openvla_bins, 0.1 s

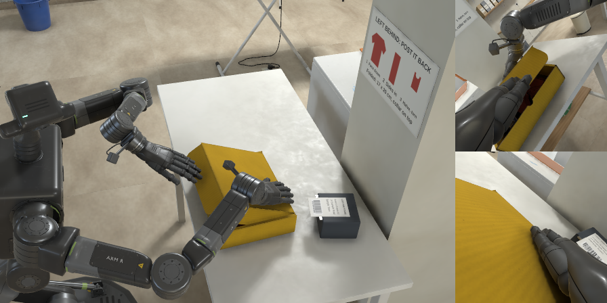R 96 166 1528, -15 62 77, 78 -40 48, 30, tips 56 104 74, 27 144 96, 4 153 102, -17 144 98, -39 122 86. L -183 93 1490, 14 76 63, -97 -2 23, 29, tips 56 -104 75, 27 -143 97, 4 -153 102, -18 -145 98, -40 -123 85. Base. Camera 1187, 0 -75 -66

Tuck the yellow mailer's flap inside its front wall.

128 129 129 128 128 128 76 128 128 128 128 128 128 128 128 128 128 128 128 128 128 128 128 128 128 128 128 128 77 128 128 128 128 128 128 128 128 128 128 128 128 128 128 128 128 128 128
